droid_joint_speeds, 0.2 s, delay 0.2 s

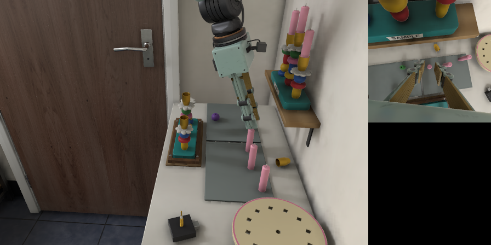R joints -37 52 86 -29 33 -104, 851 506 133, 33 -9 -94, -26 -97 0, 36. Torso joints 158. Base. Camera 711 -254 599, -7 84 -54, 100 8 -1

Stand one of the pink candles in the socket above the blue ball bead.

[0.00, 0.10, -0.01, -0.08, -0.08, 0.09, 0.80, 0.000, 0.000, 0.000, 0.00]
